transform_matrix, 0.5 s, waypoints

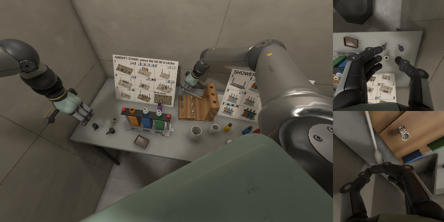R 664 -446 68, 28 17 -95, -51 86 1, 29, tips 0 -47 145, 23 -22 116, 0 -1 140, -23 4 144. L 558 173 252, 1 0 -100, 66 75 1, 30, tips 0 24 145, 23 -22 147, 0 -23 147, -23 -22 146. Base. Head -26 55. Camera 121 -33 743, 51 -25 -82, -43 -90 0
right matrix: -0.815 -0.509 0.277 0.664 -0.479 0.861 0.171 -0.446 -0.326 0.007 -0.945 0.068; gripper: 0.029; thumb: 0.000 -0.047 0.145; index: 0.023 -0.022 0.116; middle: 0.000 -0.001 0.140; ring: -0.023 0.004 0.144
left matrix: -0.752 0.659 0.007 0.558 0.659 0.752 0.000 0.173 -0.005 0.005 -1.000 0.252; gripper: 0.030; thumb: 0.000 0.024 0.145; index: 0.023 -0.022 0.147; middle: 0.000 -0.023 0.147; ring: -0.023 -0.022 0.146
base: 0.000 0.000 0.000
head: -0.446 0.959

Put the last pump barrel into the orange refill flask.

right matrix: -0.812 -0.509 0.284 0.671 -0.479 0.861 0.173 -0.446 -0.333 0.005 -0.943 0.019; index: 0.023 -0.022 0.112; middle: 0.000 0.000 0.141; ring: -0.023 0.005 0.144
left matrix: -0.752 0.659 0.007 0.558 0.659 0.752 0.001 0.173 -0.005 0.005 -1.000 0.252; thumb: 0.000 0.025 0.145
